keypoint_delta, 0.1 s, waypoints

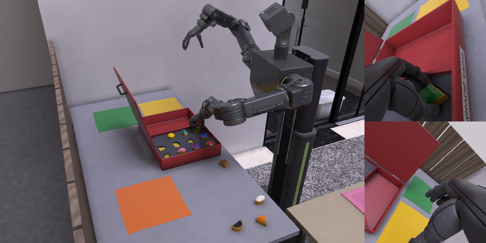R 54 514 1681, 0 100 0, -96 0 -27, 81, tips 13 -10 103, 18 89 104, 3 89 105, -11 90 102, -24 88 86. L 67 887 1434, 1 100 0, 84 -1 -54, 25, tips 13 -20 105, 20 -57 105, 6 -58 105, -9 -36 47, -18 -35 43. Base. Camera 951, -1 51 86, 100 2 0

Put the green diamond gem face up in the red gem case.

R500500500500500500500500500 L500499500504500497496500502t500501500i500499500m500499500r501501501l500500500 B500499500
